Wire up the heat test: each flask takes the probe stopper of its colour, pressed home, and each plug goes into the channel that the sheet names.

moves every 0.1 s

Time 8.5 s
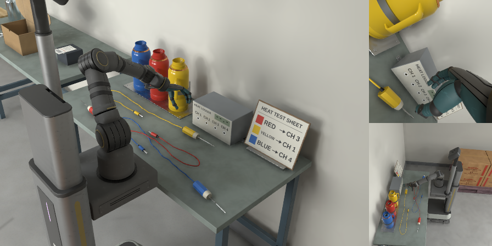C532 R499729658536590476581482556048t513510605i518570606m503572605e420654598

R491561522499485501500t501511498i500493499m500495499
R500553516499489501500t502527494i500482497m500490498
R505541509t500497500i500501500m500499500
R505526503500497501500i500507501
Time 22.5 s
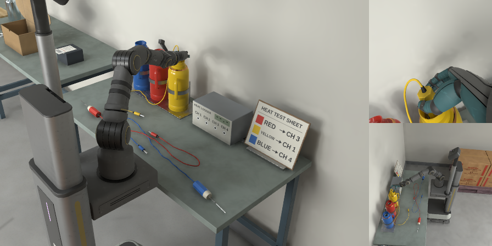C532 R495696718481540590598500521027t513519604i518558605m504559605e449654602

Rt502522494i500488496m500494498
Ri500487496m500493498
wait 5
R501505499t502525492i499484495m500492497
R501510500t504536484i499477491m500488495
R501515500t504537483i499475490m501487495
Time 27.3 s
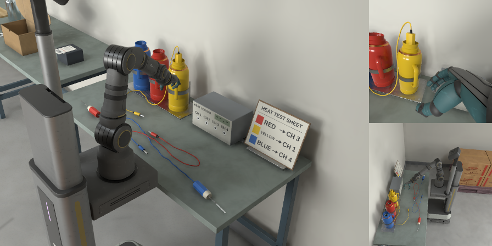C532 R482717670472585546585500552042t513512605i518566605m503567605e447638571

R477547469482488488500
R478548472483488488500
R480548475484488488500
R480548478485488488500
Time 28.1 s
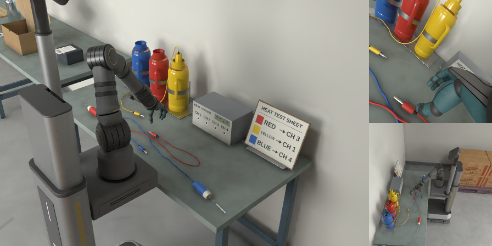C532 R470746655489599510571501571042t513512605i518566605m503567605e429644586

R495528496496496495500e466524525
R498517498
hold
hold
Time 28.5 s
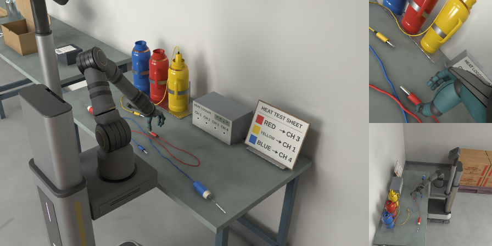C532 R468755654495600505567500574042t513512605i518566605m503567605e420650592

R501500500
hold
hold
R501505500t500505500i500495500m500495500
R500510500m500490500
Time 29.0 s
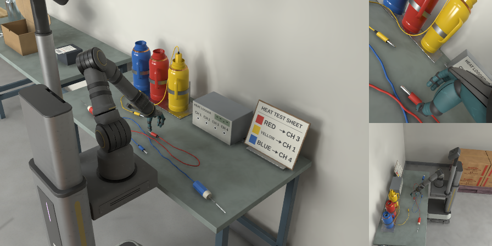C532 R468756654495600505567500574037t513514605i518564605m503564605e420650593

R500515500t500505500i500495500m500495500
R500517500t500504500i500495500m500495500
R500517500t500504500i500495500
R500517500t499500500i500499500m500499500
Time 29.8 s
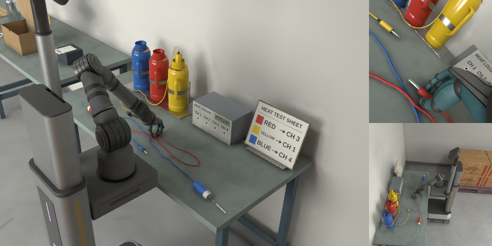C532 R468766654495600505567500574017t513525604i518554605m504556605e414660601

hold
Rm500502501
hold
Ri500501500
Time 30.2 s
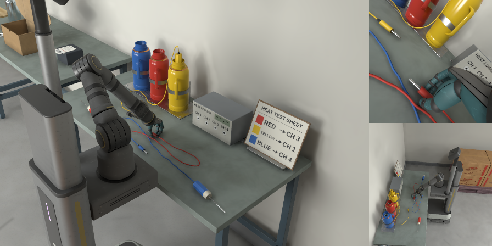C532 R468766654495600505567500574021t513523605i518556605m504555605e414660601

Rt500498500m500503501
hold
Rm500504501
Rt500503500i500497500m500499501
Rt500505500i500494500m500497501
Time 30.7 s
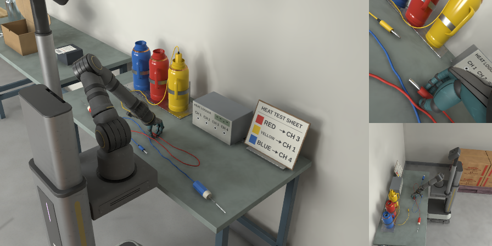C532 R468766654495600505567500574022t513522604i518557605m504556605e414660601

Rm500496501
Rt500505500i500494500m500495500
Rt500505500i500494500m500495500
Rt500499500i500499500m500495500
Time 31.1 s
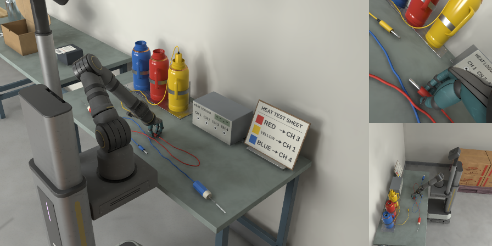C532 R468766654495600505567500574012t513526605i518551606m504551605e414660601

Rt500505498i499496498m500499499
Rt501513495i499491496m500498498
Rt502521492i499487495m500496498
Rt502521492i499487495m500495498
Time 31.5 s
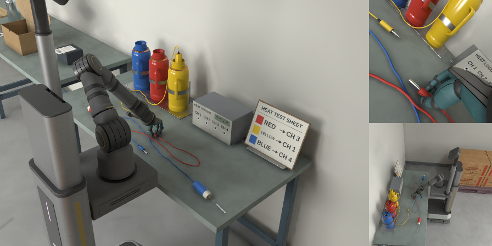C532 R468766654495600505567500574010t513528604i518550605m503551604e414660601

R501499499
R503492499
R505483500501502500500i500486495
R508477502504507499500
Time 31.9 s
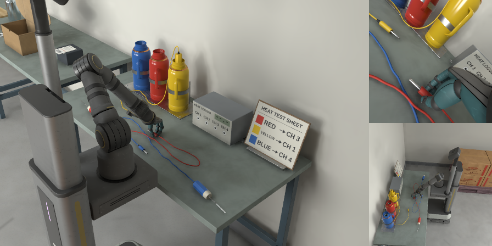C532 R468765654495600505567500574010t513528604i517550605m503551605e415658600

R510476503507512498500
R514478505509517498500
R518480505510520498500
R522483503511521498500
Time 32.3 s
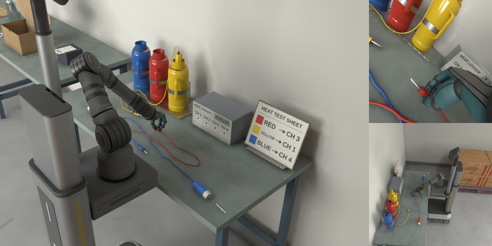C532 R472757656498599514578493562009t512528604i518550606m503551605e412657597

R523485498511522498500
R524487494511523498500
R526489491510523499500
R527491489510523499500
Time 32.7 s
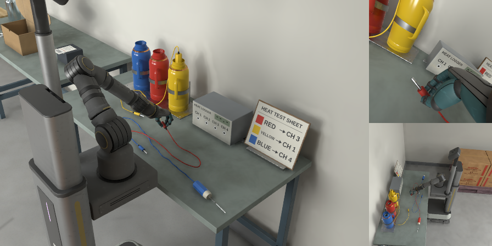C532 R480753655505597525590485540009t512529604i518550606m503551605e407660597

R528492488509524500500
R529494486508524500500
R529495485506524501500
R529497482505524502500
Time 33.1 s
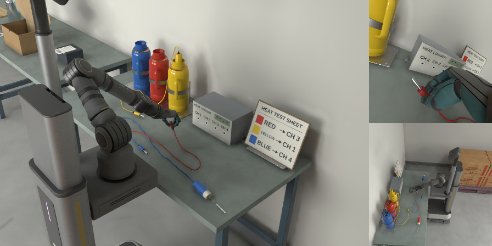C532 R489751651512594531597483514009t512529604i518550606m503551605e406663598

R528498480504525503500
R528499479502525504500
R527500479501525505500
R528501482499525506500e527493510
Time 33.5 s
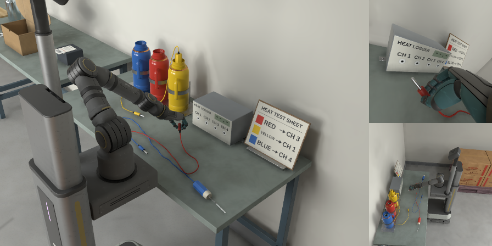C532 R496750646516594531599486491009t512529604i518550606m503551605e409663601

R528502485498524507500e532493512
R530502489497524507500
R530502492496523508500
R530503495495523508500
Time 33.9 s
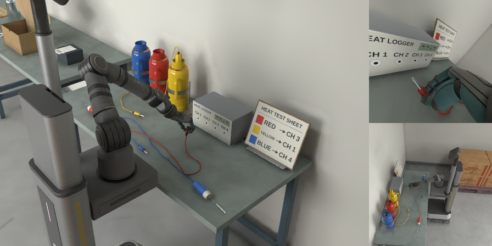C532 R505751641517595525594493465009t512529604i518550606m503551605e420662605

R530504496495523509500
R529505497494523509500t504518493i499486494
R529506499493522509500
R527507501493521509500
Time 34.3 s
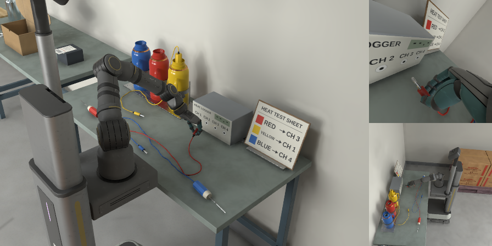C532 R514753640513598515582498443009t513528604i518550606m503550605e432665611

R526507502493520509500
R522507504495515507500
R519507505497511505500
R512505504
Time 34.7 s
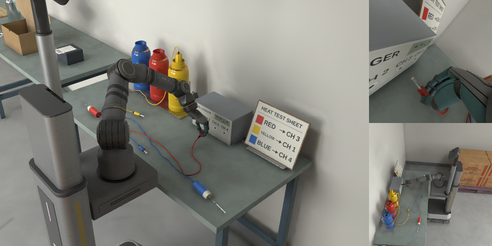C532 R522755641506600506568500427009t513528604i518550605m503550604e443672616

hold
hold
hold
hold
R502499500497500503500
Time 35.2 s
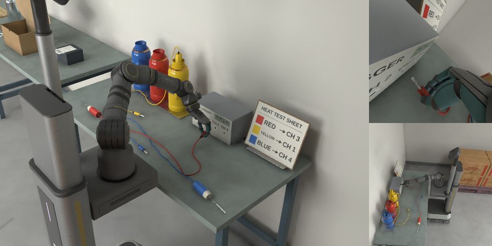C532 R524756641505600505567500425009t513528604i518550605m503550604e445674616

R502498500494501507500
R503498501490501511500
R504498501488502513500
R504498501489502512500
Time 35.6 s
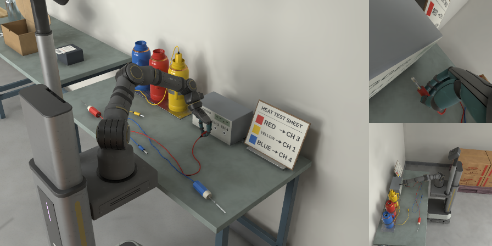C532 R524756641498600498566500425009t513528604i518550605m503550604e450677617

R503498501491501510500
R502498500495501507500
hold
hold
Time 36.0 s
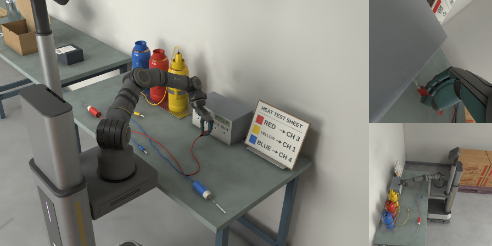C532 R524755642487599489565500424009t513528604i518550605m503550604e456680617

hold
hold
R505499504499499501500
R509499508498499501500
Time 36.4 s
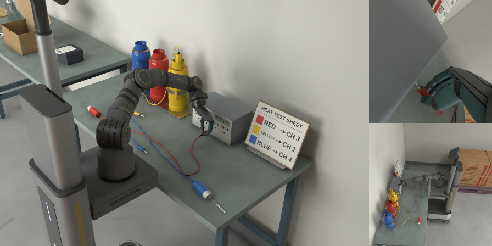C532 R525755642486598489565500424009t513528604i518550605m503550604e456681617

R511500510
R511500510499500501500
R510500509
R509500507
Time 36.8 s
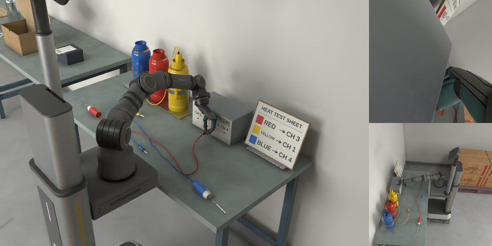C532 R528755645485598487565500424009t513528604i518550605m503550604e461686617

R507500505
hold
hold
hold
R500499499
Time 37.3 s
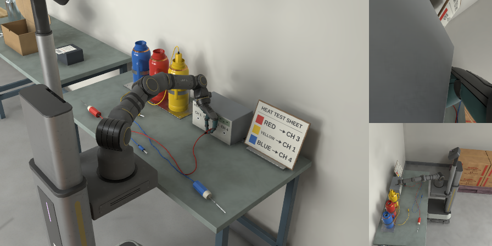C532 R530755646485598487565500424009t513528604i518550606m503550604e464689617

hold
hold
hold
R503500503t503523491i498482492m501494497
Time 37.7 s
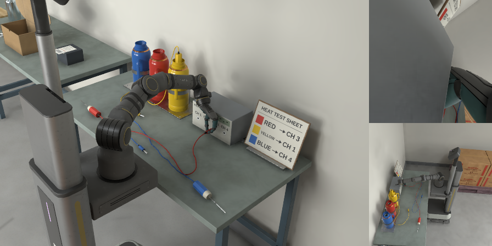C532 R529755646485598487565500424009t513528604i518550606m503550604e463688617

R506500505t505534482i498475486m501489495
R509500508500501500500t506537478i500472484m501488494
R510499508500503500500t507538477
R510499509500503500500t507538477i500472484
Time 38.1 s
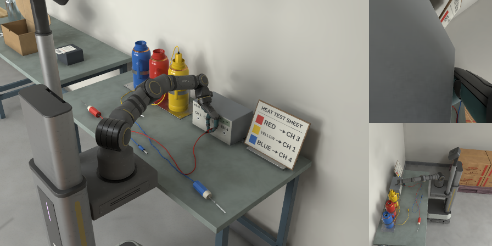C532 R531755648485598487565500424008t512529604i517549605m505549604e467693616

R508499508500503500500t506538476i499473485m499488494
R508499508500502501500t507538476
R503503502500500500500
R501502501497500503500
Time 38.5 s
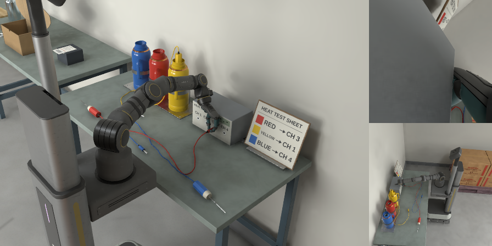C532 R532755650491599493564501423007t508532602i517552606m502552605e467694616

R502503497
Rt510533479i499468483
Rt509525483
R501502504500500500500
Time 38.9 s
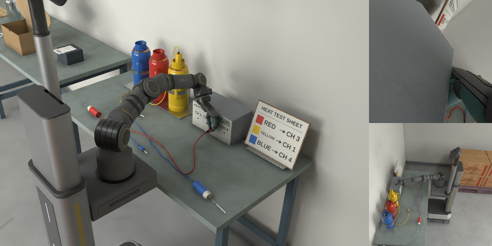C532 R532754650492600495564501423002t508540600i517555607m501554606e465691617

hold
Rt509522487i499469485m503484493
R500501505t508520489i500471487
R500501505
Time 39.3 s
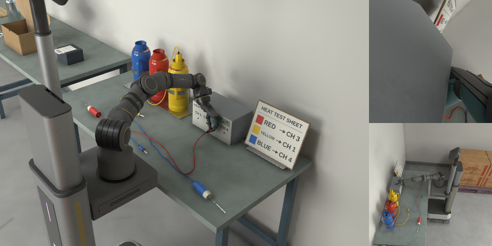C532 R532754650494600496564501423002t508539600i517554607m503554606e463688617

R500501504t508519490i499472488m501486494
R499501503t507515493i500476490m500488495
R499501502t506511495i500479492m500490496
R499501502t505506498i500483494m500492497
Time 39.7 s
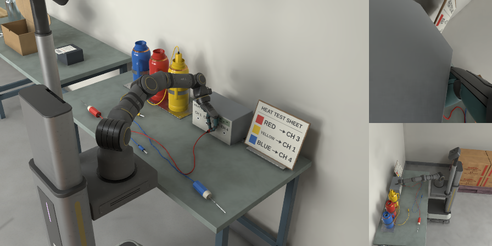C532 R532754650493600495564501423003t509539601i517554607m503554606e463688617

R499500501t504501500i500486496m501494498
R499500500t503497502i500490497m501496499
R499500499i499490497
R499500499t502499501
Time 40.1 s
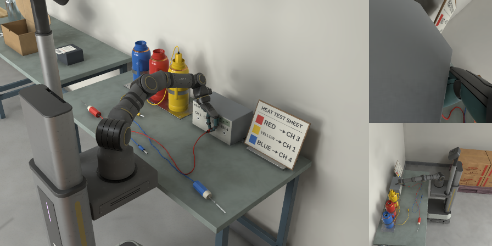C532 R532754650493600495564501423005t510536602i518553607m504553606e462687617

Rt501500500i499495499m500498499
Rt500501499i500501500m500501500
Rt499500499i501502500m500502500
Rt499499500i500502500m500503500
Rt500497500i500502500m500503500
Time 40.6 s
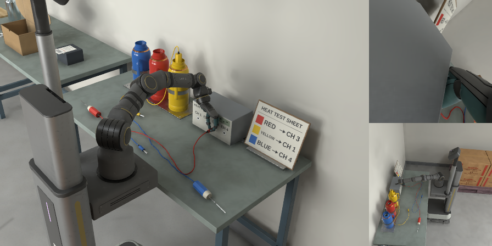C532 R531754650492600495564501423007t510536602i518556607m504555606e462687617

Rt500496501i500503500m500503500
Rt501490502i500505499m500504500
Rt502488502i499502499m500502500
Rt502487502i499500499m500500499
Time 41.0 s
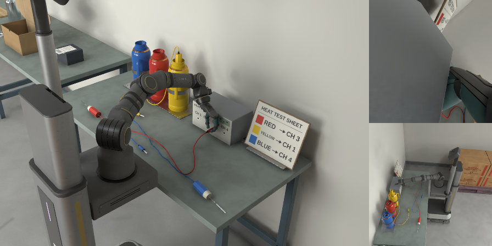C532 R531754650492600495564501423019t511527603i518559606m504558606e462687617

Rt502489501i500498499
R500499498500501500500m500499500
R498500494500503499500t502496501
R495501490501507497500i500499500
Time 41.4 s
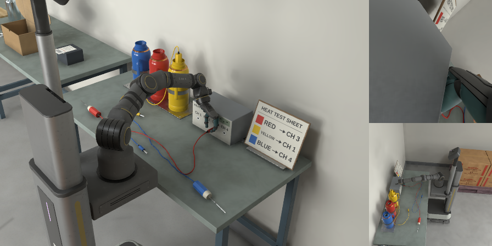C532 R531754649492600495563501423028t513517605i518557605m504557605e462686617

R492502489503511495500t500504500
R490502488504515493500t499506499
R489502488505517491500
R489503489504518492500t499503500
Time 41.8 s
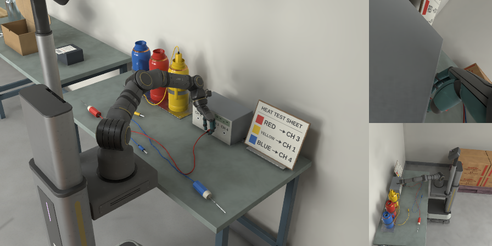C532 R528755646498600499552500415023t513521604i518557605m504557606e458683617

R490502491504515493500
R493502493502511495500
hold
hold
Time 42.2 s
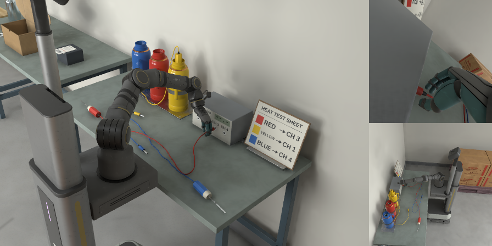C532 R526756644505600502540500408022t513522605i518557605m504557606e455682618

hold
R500499499500501500500
hold
hold
Rt500505500i500496500m500494500
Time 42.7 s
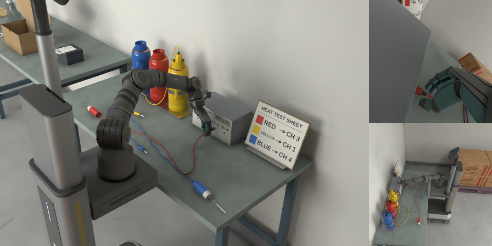C532 R526756644505600502539500408022t513522605i518557605m504557606e455682618

hold
Rt500505500i500495500m500494500
Rt500505500i500495500m500494500
Rt500505500i500495500m500494500
